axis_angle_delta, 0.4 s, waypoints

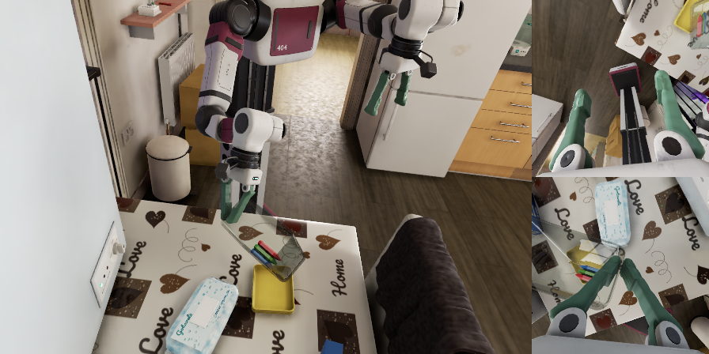R 471 -454 194, 23 -38 -89, -97 -20 -16, 2. L 527 -57 407, 0 0 -100, 0 -100 0, 100. Camera 942 -767 739, -60 52 -60, 60 80 9

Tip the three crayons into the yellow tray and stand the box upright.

right position: 3.0 4.2 -0.9; rotation: 0.45 -0.03 -0.89 22.6; gripper: 0.0
left position: -0.1 0.0 0.0
